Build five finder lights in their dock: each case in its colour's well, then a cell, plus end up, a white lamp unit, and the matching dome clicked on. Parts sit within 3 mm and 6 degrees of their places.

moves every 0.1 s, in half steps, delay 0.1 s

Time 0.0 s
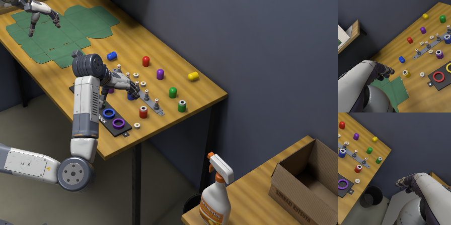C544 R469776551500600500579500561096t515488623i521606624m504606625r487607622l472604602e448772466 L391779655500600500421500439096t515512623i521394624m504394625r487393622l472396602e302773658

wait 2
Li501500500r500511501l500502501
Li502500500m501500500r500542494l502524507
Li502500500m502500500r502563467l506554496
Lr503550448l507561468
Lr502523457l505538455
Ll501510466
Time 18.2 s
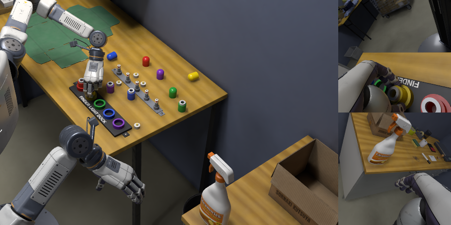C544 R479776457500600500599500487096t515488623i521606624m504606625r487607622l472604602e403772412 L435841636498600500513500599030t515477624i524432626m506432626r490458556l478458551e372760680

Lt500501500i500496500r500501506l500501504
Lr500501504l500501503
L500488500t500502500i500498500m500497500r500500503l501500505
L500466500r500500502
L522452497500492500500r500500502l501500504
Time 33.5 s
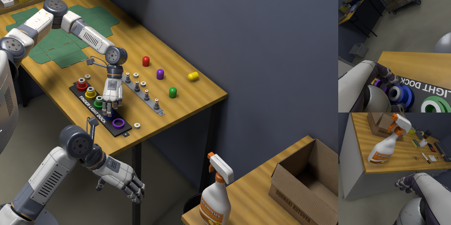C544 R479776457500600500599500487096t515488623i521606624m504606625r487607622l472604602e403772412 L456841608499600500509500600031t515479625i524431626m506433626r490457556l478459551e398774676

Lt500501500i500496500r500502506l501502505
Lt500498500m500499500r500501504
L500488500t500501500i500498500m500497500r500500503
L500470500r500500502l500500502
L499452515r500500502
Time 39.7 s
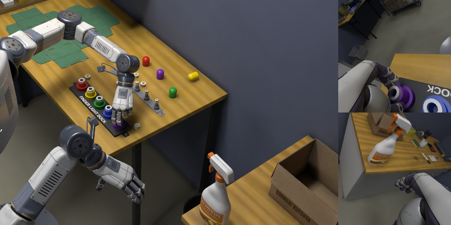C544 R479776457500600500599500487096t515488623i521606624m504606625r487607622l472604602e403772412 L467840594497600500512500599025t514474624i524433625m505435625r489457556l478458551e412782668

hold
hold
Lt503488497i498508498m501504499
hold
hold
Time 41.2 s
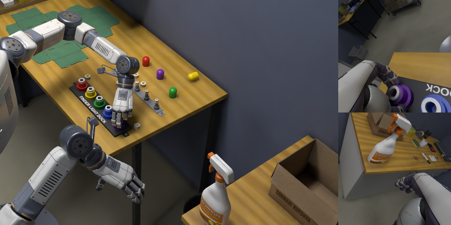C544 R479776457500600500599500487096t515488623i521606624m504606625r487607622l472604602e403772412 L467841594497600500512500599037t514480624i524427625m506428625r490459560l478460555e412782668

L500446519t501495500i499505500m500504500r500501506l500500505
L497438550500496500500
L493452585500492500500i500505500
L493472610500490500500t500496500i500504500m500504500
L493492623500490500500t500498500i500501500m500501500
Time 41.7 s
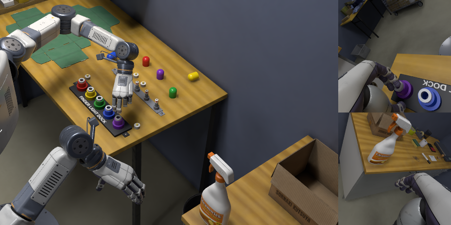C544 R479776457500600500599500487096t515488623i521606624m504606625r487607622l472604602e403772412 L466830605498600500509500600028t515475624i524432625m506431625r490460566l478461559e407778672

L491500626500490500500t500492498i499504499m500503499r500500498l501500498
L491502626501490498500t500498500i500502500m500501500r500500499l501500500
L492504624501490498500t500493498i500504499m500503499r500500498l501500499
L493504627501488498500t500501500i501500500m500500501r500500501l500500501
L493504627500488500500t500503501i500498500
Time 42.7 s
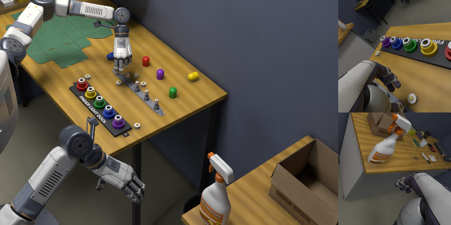C544 R479776457500600500599500487096t515488623i521606624m504606625r487607622l472604602e403772412 L463830665500600499491501600023t515472624i523434625m506434625r490460566l478461559e386767679

L494516576500494500500
L497516544500496500500
L499510521
hold
L500500500
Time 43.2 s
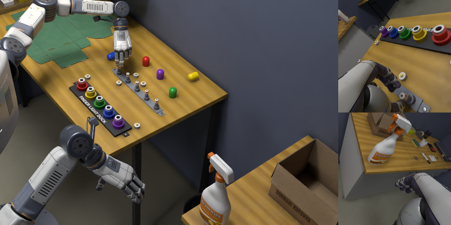C544 R479776457500600500599500487096t515488623i521606624m504606625r487607622l472604602e403772412 L462833679500600499487501599023t515472624i523434625m506434625r490460566l478461559e388768679

hold
L500502500
L501512498
L501522498502500501500t500495500i500504500m500505500
L501528498
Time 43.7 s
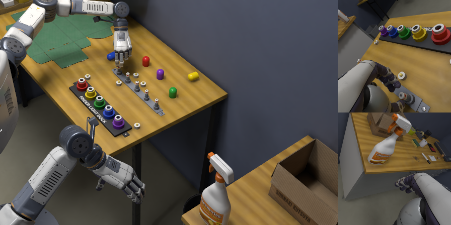C544 R479776457500600500599500487096t515488623i521606624m504606625r487607622l472604602e403772412 L462835679500600500487500599021t515471624i523435625m506435625r490460566l478461559e388769679

L500526500t500495500i500504500m500505500
L500516500t500496500i500504500m500505500
Lt500496500i500504500m500505500
Lt500496500i500504500m500505500
Lt499500500i500504500m500505500
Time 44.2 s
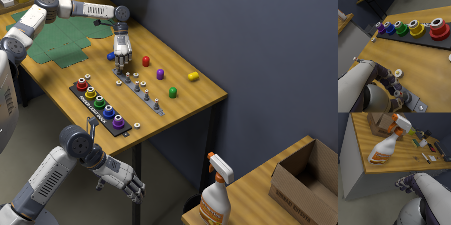C544 R479776457500600500599500487096t515488623i521606624m504606625r487607622l472604602e403772412 L462839679500600500487500599008t515465625i524441625m506443626r490460566l478461559e389769678

Lt500496499i500501500m500501499
L500502500t501490497i499503499m500503498r500500498l501500498
Lt501484495i499504498m500504497r500500497
Lt501486495i499506497m500506497l501500497
Lt501486495i499508497m500507497r500500497
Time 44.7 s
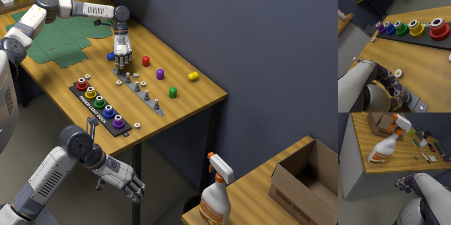C544 R479776457500600500599500487096t515488623i521606624m504606625r487607622l472604602e403772412 L462839679500600500487500599005t516463624i524441625m506444625r490460564l479460557e389770678

Lr500500497l500500498
Lt501487496r500500497l500500498
L500488500r500500497l500500498
L499468497
L482450485500506500500r500499497l500499498
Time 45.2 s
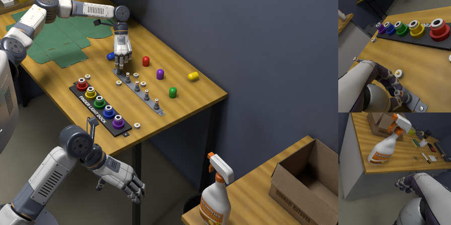C544 R479776457500600500599500487096t515488623i521606624m504606625r487607622l472604602e403772412 L462838679500600500487500599005t516463624i524441625m506444625r490460560l479460554e389769678

L451444464500516500500
L424450444500526500500e429456509
L408456431500530500500r500499499l500499498e421456506
L405464426500532500500
L405466426497532501500
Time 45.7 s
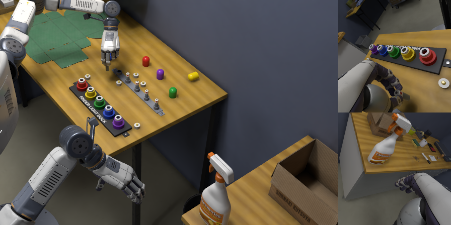C544 R479776457500600500599500487096t515488623i521606624m504606625r487607622l472604602e403772412 L445825666501600501506499600005t516463624i524441625m506444625r490459557l478459551e373759680

L404472428497534501500r499499499
L406478429497532501500
L421494440500528500500
L445514457499520502500
L471522479
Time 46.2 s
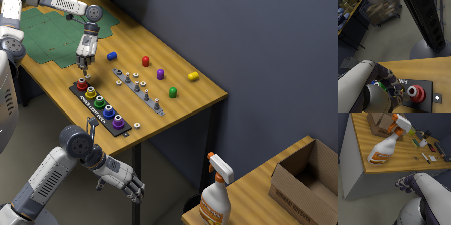C544 R478776457500600500599500487096t515488623i521606624m504606625r487607622l472604602e403772412 L425822651501600501530499595005t516463624i524441625m506445625r490458556l478458551e360751678

L488516492497504501500
hold
hold
hold
L502504501497500501500
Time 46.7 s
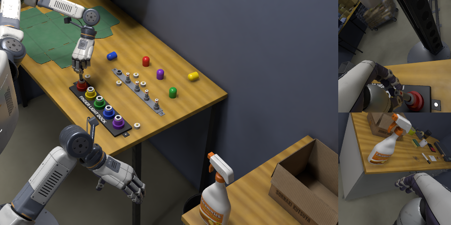C544 R479776457500600500599500487096t515488623i521606624m504606625r487607622l472604602e403772412 L424824650500600500531500595004t516463624i524441625m506445625r490458556l478459551e359751678

L506510502493500502500
L504514501
L502518501
L500526500
L500536500
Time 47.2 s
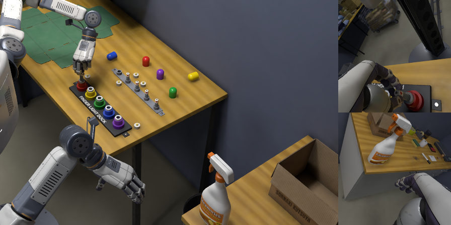C544 R479776457500600500599500487096t515488623i521606624m504606625r487607622l472604602e403772412 L425827650500600497531503595004t516463624i524441625m506445625r490458556l478459551e361752678

L499540502
L499536502
L500524500
L501514498t502487495i498509497m499505497r500499499
L500506500
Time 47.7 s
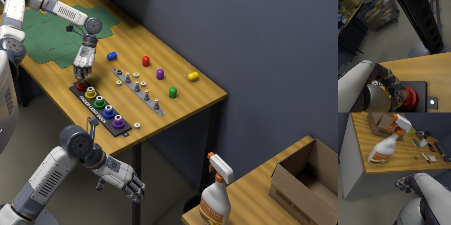C544 R479776457500600500599500487096t515488623i521606624m504606625r487607622l472604602e403772412 L424835650499600497531503595004t516463624i524441625m506445625r490458556l478458551e364753679

hold
hold
Li498508497m501504499
hold
Lt501494498i499504498m500502499
Lt499500500i500501500m499500499
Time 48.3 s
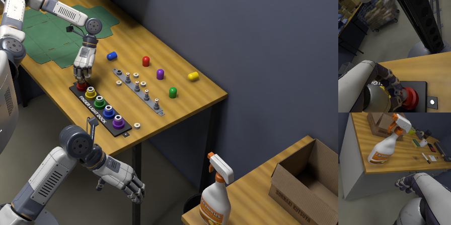C544 R479776457500600500599500487096t515488623i521606624m504606625r487607622l472604602e403772412 L424835650500600497531503595004t516463624i525441625m506446625r490457556l478458551e364754679

Lt499502500i500498500m499498499
L500502500t500504500i500496500m500495500
Li500495500m500495500
hold
Lt500502500i500499501m500497501r500501502l500501501
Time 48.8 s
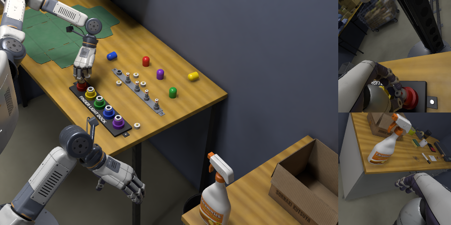C544 R479776457500600500599500487096t515488623i521606624m504606625r487607622l472604602e403772412 L424835650500600497531503595013t516467624i525437625m505441624r490457556l478458551e364754679

Lm500497501
L502490501t499504500i499498500m501494501r500502506l501502505
L508472503500498500500t499504500m501493501r500501504l501501503
L531466509500492500500r500502504l501501506
L567472521502482501500m500499500r500502503
L598488530502474501500r500501503
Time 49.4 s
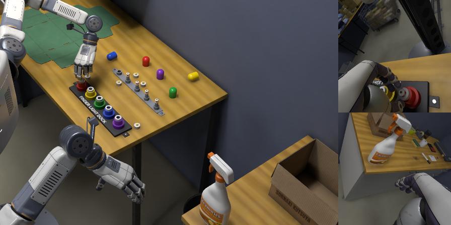C544 R479776457500600500599500487096t515488623i521606624m504606625r487607622l472604602e403772412 L428830651500600497528503596023t515472624i524434625m506433625r490460562l479461557e365755679

L613498534502470501500m500501500l500500502
L617504535502468501500r500499502
L617504535503468499500
L614506536503468499500
L609508534503470499500r500500501
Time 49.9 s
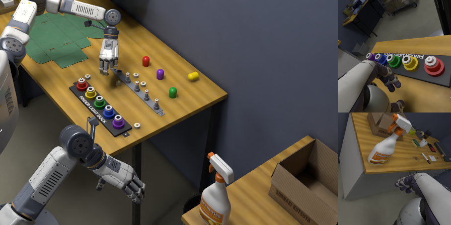C544 R479776457500600500599500487096t515488623i521606624m504606625r487607622l472604602e403772412 L452830659499600498506502600022t515472624i524434625m506434625r490460565l478461559e380763680

L594512529503474499500
L571518521504482499500
L540516512503488499500
L517508506
L503502503
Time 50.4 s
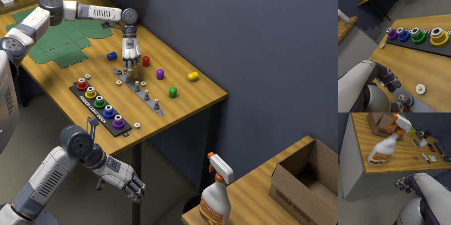C544 R479776457500600500599500487096t515488623i521606624m504606625r487607622l472604602e403772412 L472833665499600499487501599022t515472624i524434625m506434625r490460566l478461560e395772677

L500500500
hold
L500502500
L500512500
L500522500502500501500t500496500i500505500m500505500
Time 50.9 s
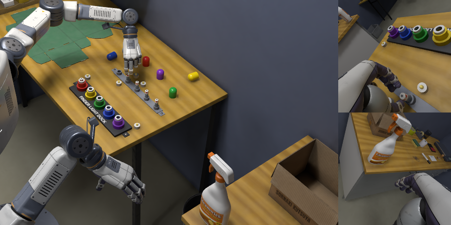C544 R479776457500600500599500487096t515488623i521606624m504606625r487607622l472604602e403772412 L472833665500600500486500599022t515472624i524434625m506434625r490460566l478461560e395772677

L500528500
L500526500i500505500m500505500
L500518500t500497500i500505500m500505500
L498508499t500497500i500505500m500505500
Lt500497500i500505500m500505500
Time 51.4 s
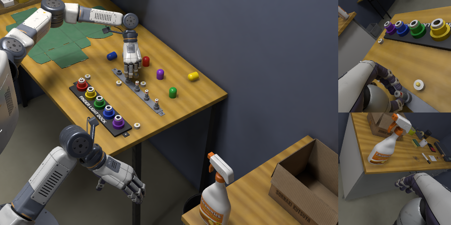C544 R479776457500600500599500487096t515488623i521606624m504606625r487607622l472604602e403772412 L472839665500600500486500599010t515467624i524442626m506442625r490460566l478461560e396773677

Lt500499500i500506500m500505500
Li500502499m500501499
Lt501492498i499503498m500502498r500499499l501500499
Lt501486496i498504498m500504498r500500497l501500497
Lt502485495i498506498m499505498
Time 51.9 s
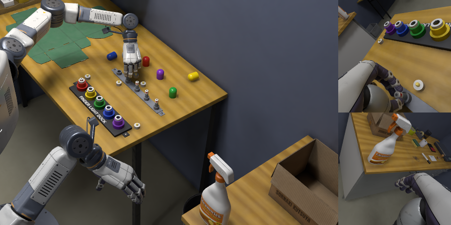C544 R479776457500600500599500487096t515488623i521606624m504606625r487607622l472604602e403772412 L472839665500600500486500599007t515466624i524444625m506444625r490460565l479461559e395773677

Li498508497m499506497r500500497l501500497
Lm499507497r500500497l501500497
Lt501488496
L500488500r500500497l500500498
L500468500500502500500l500500498
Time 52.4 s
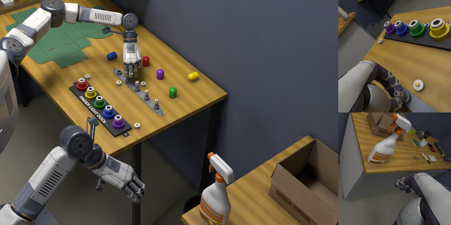C544 R479776457500600500599500487096t515488623i521606624m504606625r487607622l472604602e403772412 L472838665500600500486500599005t515464624i524443625m505445625r490460560l479461554e395773677

L484450486500508500500r500499497
L452446462500520500500
L423450441500530500500m500505498l500499499
L409458432500536500500
L406464429500538500500r500499499l500499499
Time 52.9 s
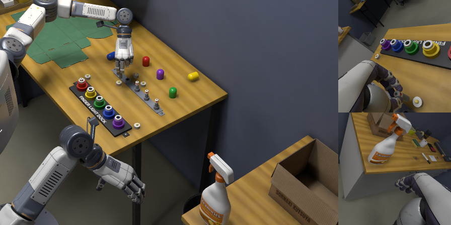C544 R479776457500600500599500487096t515488623i521606624m504606625r487607622l472604602e403772412 L463828657500600501501499600005t515464624i524443625m506445625r490459558l479460552e389768679

L405468426497538501500
L407472427497538501500e447476505
L406478429499538502500r499499499l500499499
L421494440499532502500
L445514457499522502500
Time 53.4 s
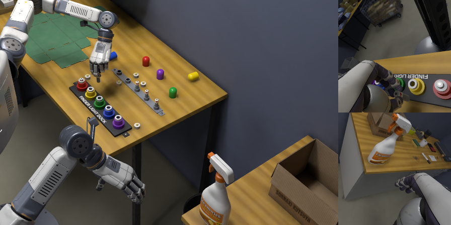C544 R479776457500600500599500487096t515488623i521606624m504606625r487607622l472604602e403772412 L439821639500600501534499594005t515464624i524443625m506445625r490458556l478459551e374760680

L472524477497512501500
L489518490
hold
L500500500500500500500
L500498500
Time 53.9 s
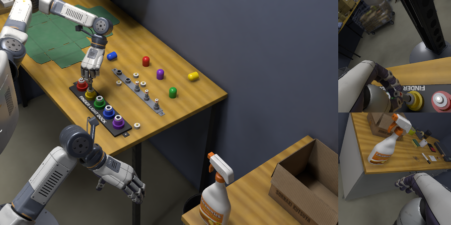C544 R479776457500600500599500487096t515488623i521606624m504606625r487607622l472604602e403772412 L435824636500600500539500592005t515464624i524443625m506445625r490458556l478459551e373759680

hold
L502502501497500501500
L501508503495500502500
L501514503495500502500
L500518500
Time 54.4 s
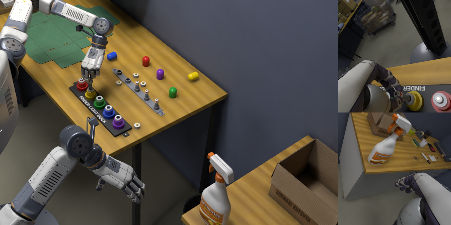C544 R479776457500600500599500487096t515488623i521606624m504606625r487607622l472604602e403772412 L435825636499600498539502592005t515464624i524443625m506445625r490458556l478459551e373760680

L500528500
L498536499
L500538500
L500532500
L500524500
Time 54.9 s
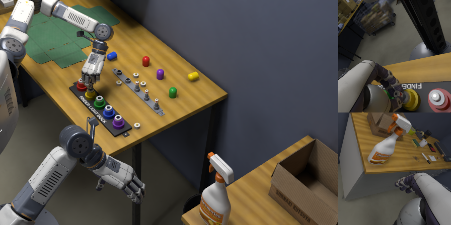C544 R479776457500600500599500487096t515488623i521606624m504606625r487607622l472604602e403772412 L435833636499600498539503592005t515464624i524443625m506445625r490458556l478459551e375761680

L500516500
hold
hold
Lt501491497i499506498m500504498r500499500
Lt500497499i500502499m500501499
Lt500501500i500499500m500499500r500501500
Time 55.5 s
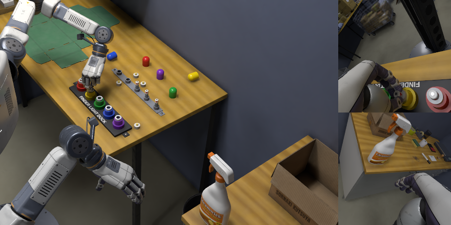C544 R479776457500600500599500487096t515488623i521606624m504606625r487607622l472604602e403772412 L435835636499600498539503592005t515465624i524444625m506445625r490458556l478459551e376761680

Lt500503500i500496500m500497500r500501500
Lt500504500i500495500m500495500
hold
Lt500501500i500497500m500495500r500500501l500500501
hold
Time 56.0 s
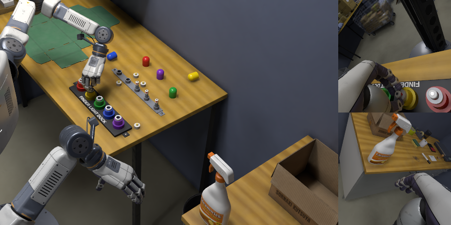C544 R479776457500600500599500487096t515488623i521606624m504606625r487607622l472604602e403772412 L435835636499600498539503592015t514469624i524439625m506440625r490458556l478459551e376761680

L500498500t500502500i500496500m500495500r500501502
L504482501500498500500r500502503l500500501
L515466505500496500500t500503500r500501506l501503504
L550466515501484498500l501501503
L584480526501474498500m501499500r500500503l501501505
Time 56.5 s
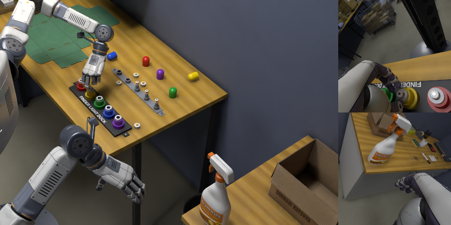C544 R479776457500600500599500487096t515488623i521606624m504606625r487607622l472604602e403772412 L437831637499600498537502593022t514472624i524434625m506435625r490460561l478460554e376761680

L607494534502466501500r500500502
L616502537502464501500r500500502l500501504
L616504537503464499500r500500502l500500502
L615504534503464499500r500500502
L613506534503464499500
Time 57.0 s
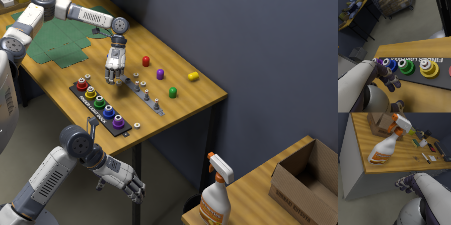C544 R479776457500600500599500487096t515488623i521606624m504606625r487607622l472604602e403772412 L463830645500600499510501600023t514472624i524434625m507434625r490460565l478461559e392770678

L603510532503466499500
L584516527503474499500e552516480
L557518518503482499500e539510484
L528512510
L509506503
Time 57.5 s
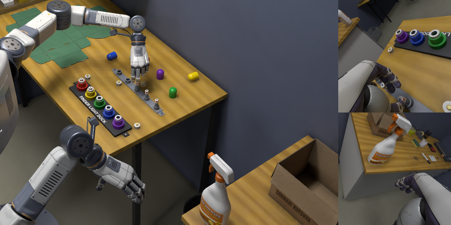C544 R479776457500600500599500487096t515488623i521606624m504606625r487607622l472604602e403772412 L482832651499600499489501599023t514472624i524434625m507434625r490460566l478461559e403774674

hold
hold
hold
L500512500500498500500
L500524500t501497500i500504500m500504500
L497530501
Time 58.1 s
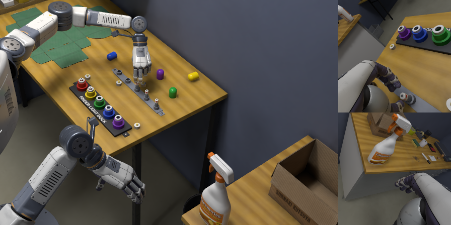C544 R479776457500600500599500487096t515488623i521606624m504606625r487607622l472604602e403772412 L483833651500600500487500599023t514472624i524434625m507434625r490460566l478461559e404775674

L500528500t500497500i500505500m500504500
L500516500t500497500i500505500m500504500
L500508500i500505500m500504500
Lt500497500i500505500m500504500
Li500505500m500504500
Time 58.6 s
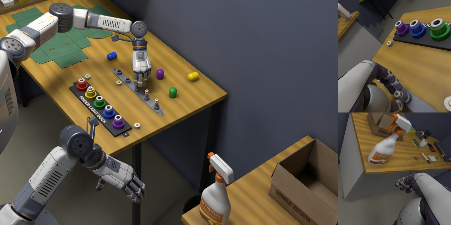C544 R479776457500600500599500487096t515488623i521606624m504606625r487607622l472604602e403772412 L483839651500600500487500599011t515468624i524442625m507441625r490460566l478461559e404776673

Lt500497500i500505500m500504500
Lt500502500i499500499m500505500
Lt501496499i499503499m500501499r500500499
Lt501489497i498504498m499502498r500500497l500500498
Ll501500497
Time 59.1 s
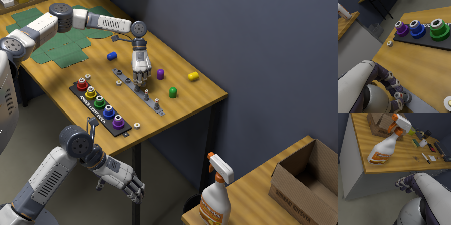C544 R479776457500600500599500487096t515488623i521606624m504606625r487607622l472604602e403772412 L483839651500600500486500599008t515468624i524445625m507444625r490460566l478461559e404776673

Li499505498m500503498r500500497
Li499506498m500504498r500500497l501499498
L501488498m500505498r500500497l501500498
L499466497t501491497r500500497l500500498
L482450485501506498500t501490497r500500497l500500498
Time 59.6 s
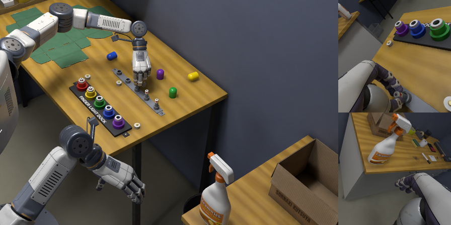C544 R479776457500600500599500487096t515488623i521606624m504606625r487607622l472604602e403772412 L483838651500600500486500599006t515466624i524445625m506444625r490460561l479460556e404776673

L451446464500518500500i499506498l500500498
L425452442500530500500r500499498l500499498
L412458431500536500500
L407464427500538500500t501489497i498506498m500506498r500499498l500499498
L405466426499540502500t501487496i498507497r500499499
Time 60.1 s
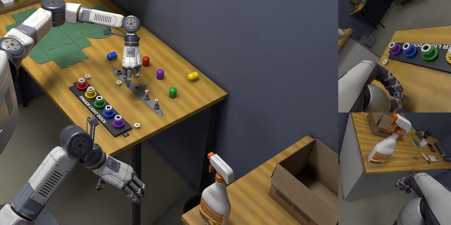C544 R479776457500600500599500487096t515488623i521606624m504606625r487607622l472604602e403772412 L469826640501600501506499600005t515465624i524446625m506444625r490460558l479459552e394770677

L405470426497540501500m499506497l500499499
L406478429497538501500r499498499
L423494441499530502500i498506498
L447514458499522502500
L472524477499512502500
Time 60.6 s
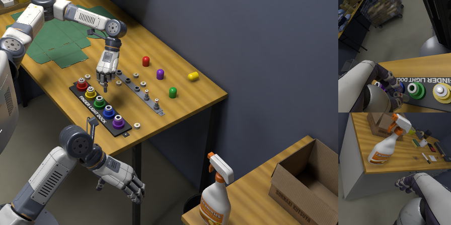C544 R479776457500600500599500487096t515488623i521606624m504606625r487607622l472604602e403772412 L448821624501600501534499594005t514465624i524446625m506444625r490458556l478458551e387767679

L488518492t501492497i499505498m500504498
hold
hold
hold
L500504500497502501500
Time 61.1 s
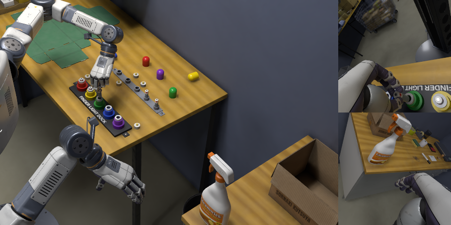C544 R479776457500600500599500487096t515488623i521606624m504606625r487607622l472604602e403772412 L445824622500600500538500593005t514466624i524446625m506444625r490457556l478458551e387767679

L499508497
L499512497499500502500
L498516499
L500528500
L500536500
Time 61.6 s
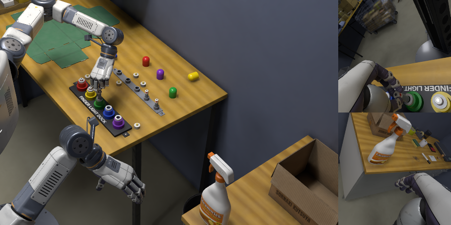C544 R479776457500600500599500487096t515488623i521606624m504606625r487607622l472604602e403772412 L445826622499600499538501592005t514466623i524446625m506444625r490457556l478458551e387767679

L500538500
L500534500
L500526500
L500516500
hold
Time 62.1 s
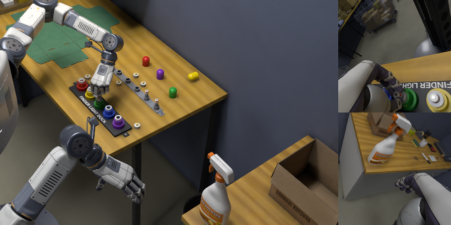C544 R479776457500600500599500487096t515488623i521606624m504606625r487607622l472604602e403772412 L445834622499600499538501593005t514466623i524446625m506444625r490457556l478458551e388769679

hold
Lt500493498i499503499m500503499
Lt500498500i500501500m500501500
Lt500501500i500499500m500499500
Lt500503500i500497500m500497500
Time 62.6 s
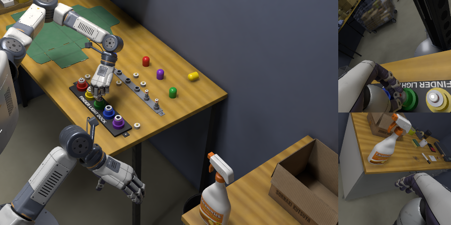C544 R479776457500600500599500487096t515488623i521606624m504606625r487607622l472604602e403772412 L445835622499600499538501593007t514467624i524446625m506444625r490457556l478458551e388769679

Lt500504500i500495500m500496500
hold
Lt501499500m500498500
Lm500498500
L502498501t501501500i500493500m500494500r500501502l500501501
